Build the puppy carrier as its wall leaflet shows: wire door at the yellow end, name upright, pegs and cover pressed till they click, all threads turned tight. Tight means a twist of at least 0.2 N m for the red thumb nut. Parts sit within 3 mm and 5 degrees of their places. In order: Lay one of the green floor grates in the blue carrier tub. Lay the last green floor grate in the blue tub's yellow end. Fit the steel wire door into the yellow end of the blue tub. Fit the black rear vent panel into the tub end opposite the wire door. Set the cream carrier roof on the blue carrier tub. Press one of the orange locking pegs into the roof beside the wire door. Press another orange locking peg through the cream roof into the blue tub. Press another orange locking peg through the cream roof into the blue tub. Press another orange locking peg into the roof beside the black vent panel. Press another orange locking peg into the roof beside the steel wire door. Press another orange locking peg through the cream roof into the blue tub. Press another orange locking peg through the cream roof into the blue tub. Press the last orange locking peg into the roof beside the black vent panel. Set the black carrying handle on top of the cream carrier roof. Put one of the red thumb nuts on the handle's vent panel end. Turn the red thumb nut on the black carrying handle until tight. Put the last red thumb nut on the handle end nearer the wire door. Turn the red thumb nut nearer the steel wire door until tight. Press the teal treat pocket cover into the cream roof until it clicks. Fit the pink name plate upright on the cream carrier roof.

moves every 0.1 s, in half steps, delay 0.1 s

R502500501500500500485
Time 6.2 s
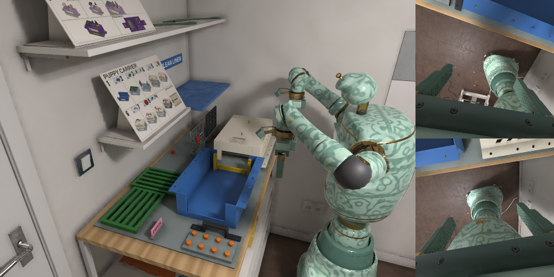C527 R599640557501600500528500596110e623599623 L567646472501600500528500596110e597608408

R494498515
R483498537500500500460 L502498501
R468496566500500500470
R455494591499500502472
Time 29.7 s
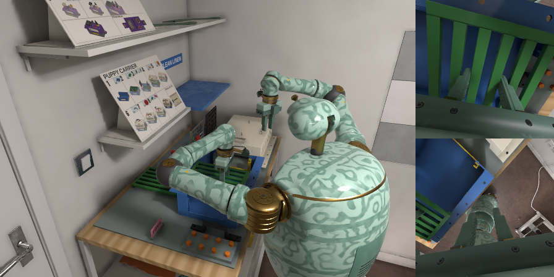C527 R566638540500600499583500556029e636599544 L517676495501600499463500407047e468629442

L490528499498496499500
L492546500
L498558499
L501564498
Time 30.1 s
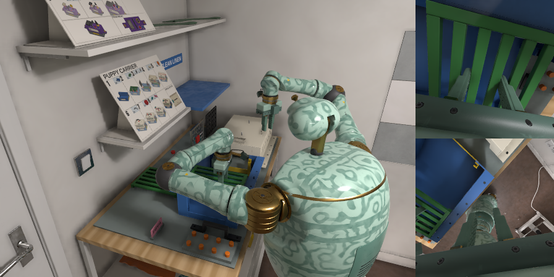C527 R566638539500600499583500556029e636599544 L515684495502600498465499406047e467636441

L501566498
L501566498
L501564498499500502500
L501556498
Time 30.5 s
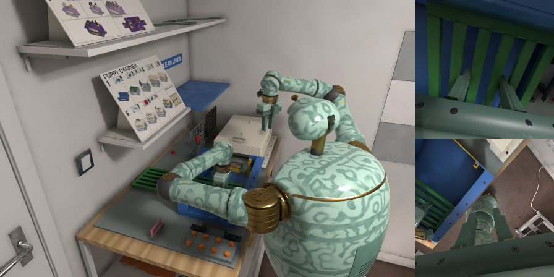C527 R566638539500600499583500556029e636599544 L515699495502600498465499406047e468647441

L501548498e506542495
L501534498
L500522500
L500510500
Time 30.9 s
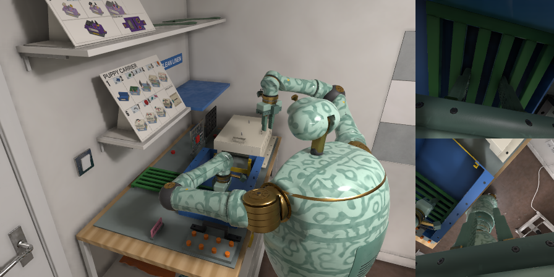C527 R566638539500600499583500556029e636599544 L515708495501600498465498406047e469653440

hold
hold
L500498500500500500500
hold
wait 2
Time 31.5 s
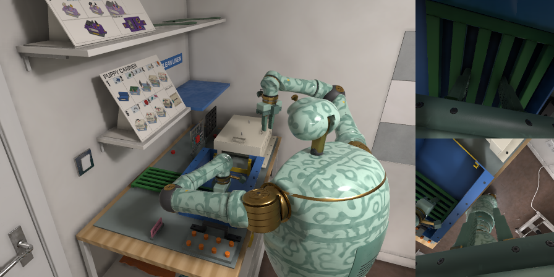C527 R566638539500600499583500556029e636599544 L515709495502600498465499406047e469654440

L501500498500500500510
L501500498500500500507
hold
hold
L500498500
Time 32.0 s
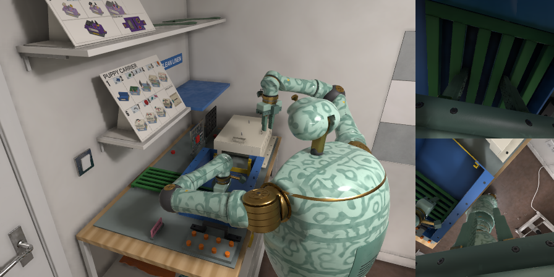C527 R566638539500600499583500556029e636599544 L515709495502600498465499406057e469654440

L500484500
L502464499
L502436499
L501412498
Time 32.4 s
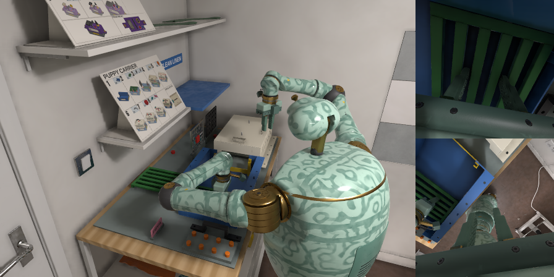C527 R566638539500600499583500556029e636599544 L515704495502600498465499406054e468648440

L500396500
L502394501
L502402501
L501414498
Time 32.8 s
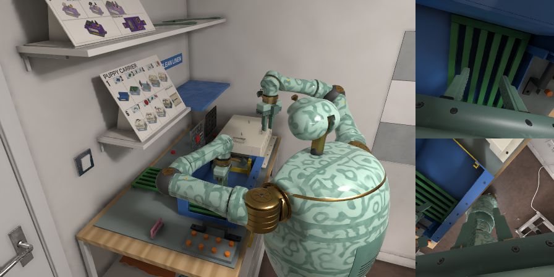C527 R566638539500600499583500556029e636599544 L515682495501600499465499406054e467632441

L501434498
L500458500
L500478500
hold
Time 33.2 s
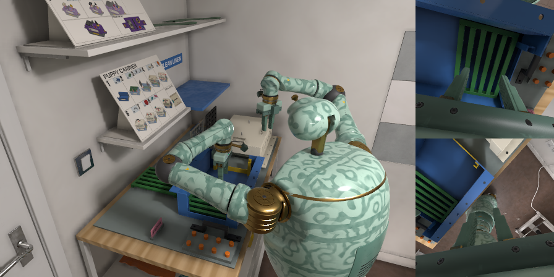C527 R566638539500600499583500556029e636599544 L515670495501600498465499406054e468624441

hold
hold
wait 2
L502500499
hold
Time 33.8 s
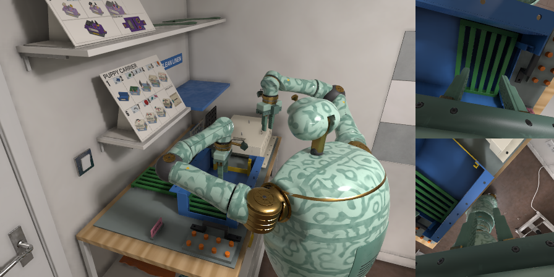C527 R566638539500600499583500556029e636599544 L515669495501600498465499406054e468624441

L501500498
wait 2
B501498500
B504489499
B508480497
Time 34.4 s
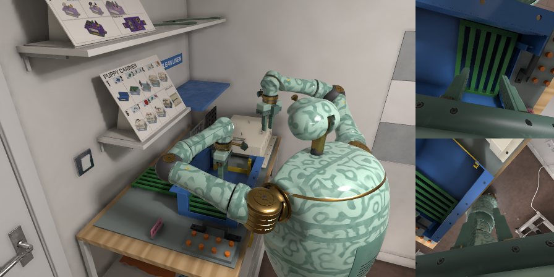C527 R566638540500600500583500556029e638599546 L515669495501600498465499406054e469624442

B509477497
B506484498
B504490499
B506487498
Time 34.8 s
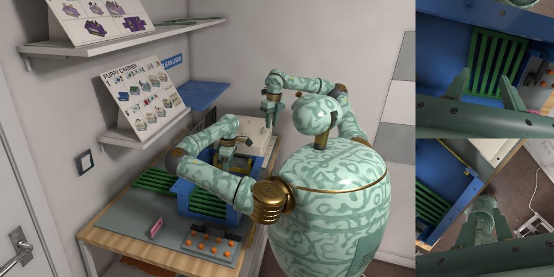C527 R573638549500600499584501555029e643599552 L521670505501600498464498407054e474624450

B509479497
B509478497
B505487498
hold
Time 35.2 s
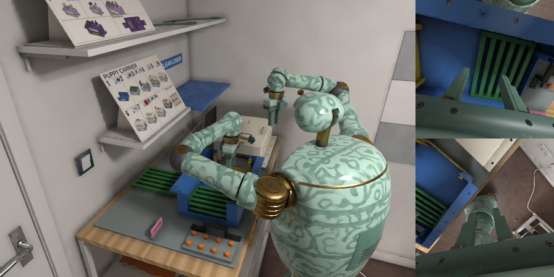C527 R578638557500600499584501554029e648599559 L527670513501600498463498407054e478624458

hold
hold
hold
hold
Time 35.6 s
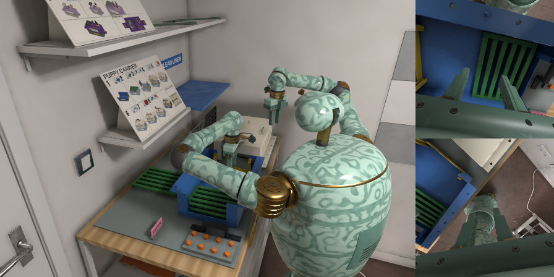C527 R577638555500600500584500554029e648599559 L525670511501600498463499407054e478624458

hold
hold
hold
hold
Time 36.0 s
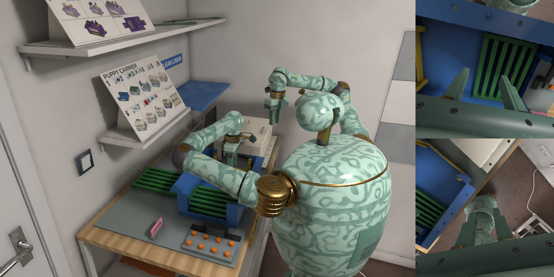C527 R577638555500600499584500554029e648599559 L526669511501600498463499407054e478624458

L476500503503500505500
L448502506505500512500
L418506511507500519500
L393508517510500524500
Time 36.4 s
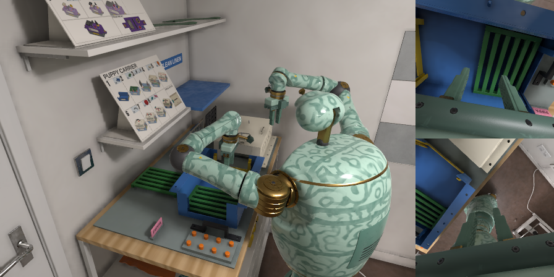C527 R577638555500600499584500554029e648599559 L518670513495600501463499407054e476625455

L380506517511500526500
L378506517511500528500
L378506519511498528500
L383506522511498526500
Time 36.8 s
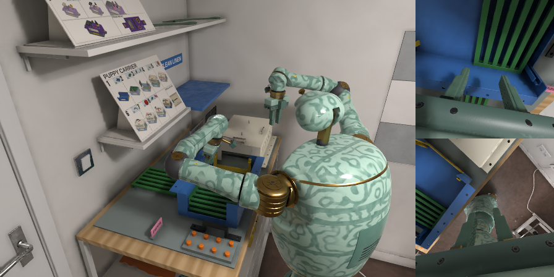C527 R577638555500600499584500554029e648599559 L493672517477597508463499407054e473630448

L388510528510500522500
L399518531508500517500
L415536527505498512500
L430552525504498509500
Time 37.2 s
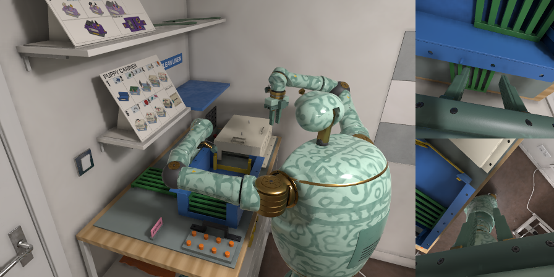C527 R577638555500600499584500554029e648599559 L470675524464592514464500407054e472638447

L434564525503500505500
L437568523
L434566525501502498500
L432562526499502496500
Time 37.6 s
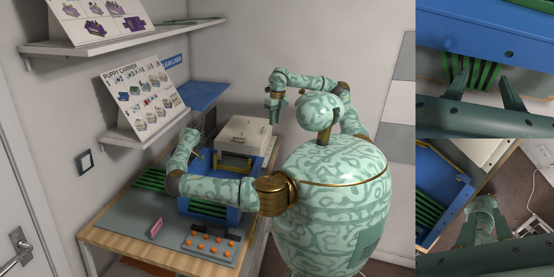C527 R577638555500600499584500554029e648599559 L455690529462592514465500406054e474647450

L434556527498500493500
L438548526498500493500
L451534519499502496500
L467522513501502498500
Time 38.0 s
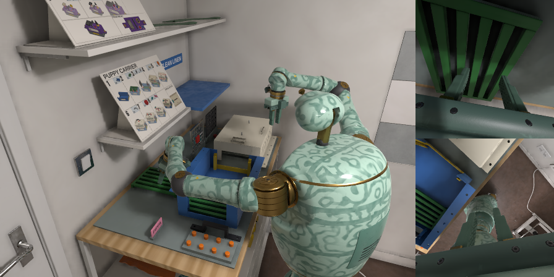C527 R577638555500600499584500554029e648599559 L441701535467594512464499407054e479651459

L483508508
L497500503
hold
L502500501500500500500
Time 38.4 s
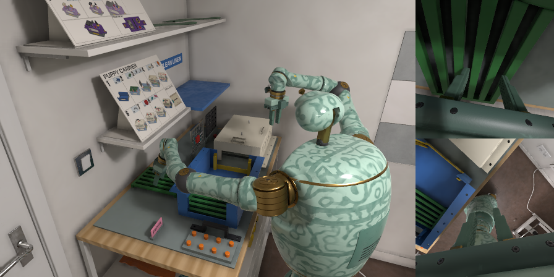C527 R577638555500600499584500554029e648599559 L438703536468594512464500407054e480651461

L500500500
hold
L502500501
L502510501
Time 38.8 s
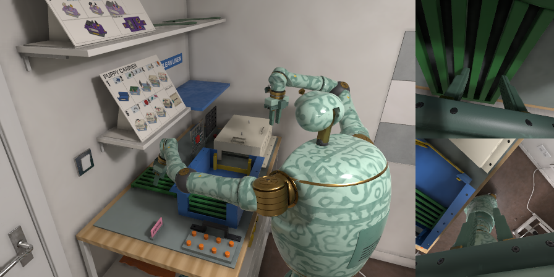C527 R577638555500600499584500554029e648599559 L437703536468594512464500407054e480651461

L500522500
L500524500
L500520500501500498500
L500510500
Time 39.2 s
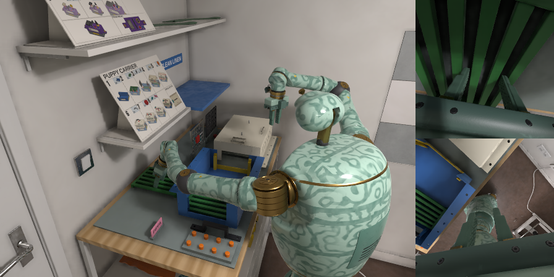C527 R577638555500600499584500554029e648599559 L437708536468594512464500407054e481653462

L500504500
L500502500
hold
hold
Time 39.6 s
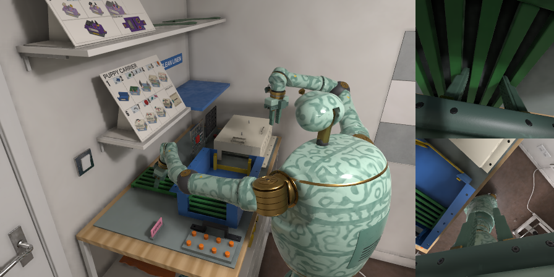C527 R577638555500600499584500554029e648599559 L437709537469594512464500407054e482653463

L502498499502500501460
L502498499500500500460
L500500500500500500460
L500500500500500500490
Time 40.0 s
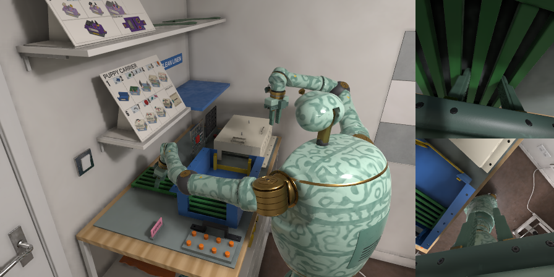C527 R577638555500600499584500554029e648599559 L438709537468594513464500407047e482653462

L501498498500500500490
L501498498500500500490
hold
hold
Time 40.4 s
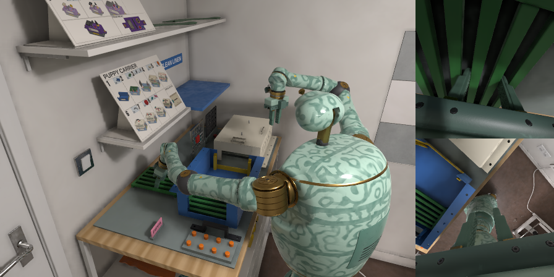C527 R577638555500600499584500554029e648599559 L437709537468594513464500407047e482653462

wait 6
L499480498
L496462493501498504500
L484454477506498514500
L475456457510498524500
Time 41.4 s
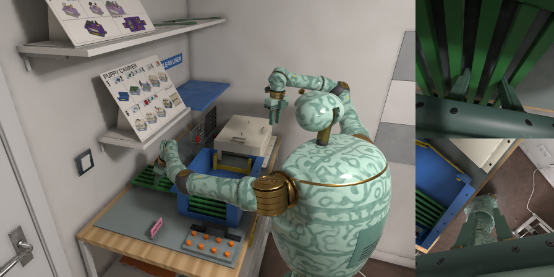C527 R577638555500600499584500554029e648599559 L436703535464592514464500407047e478652458

L468458432514498525500
L464460417514500523500
L464470408512500516500
L463478404512500510500
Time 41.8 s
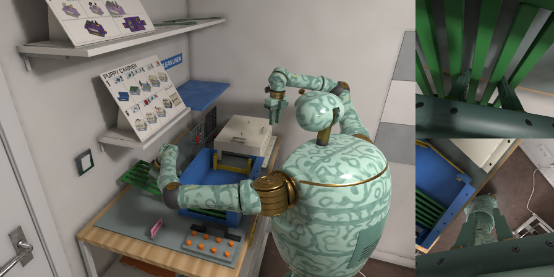C527 R577638555500600499584500554029e648599559 L428695518449583522465503406047e470651434

L468482411510500503500
L470484418509500498500
L474482426506500495500
L476478433504502495500
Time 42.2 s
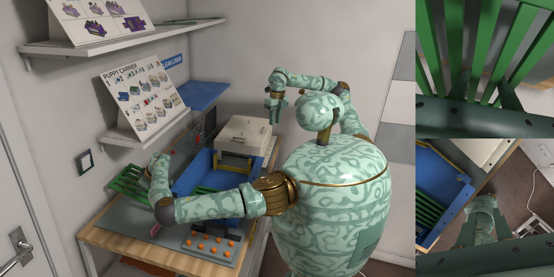C527 R577638555500600499584500554029e648599559 L421692500449581528464509407047e468649414

L477470437501500490500
L478464439498500485500
L481454442495500482500
L487448450494498479500
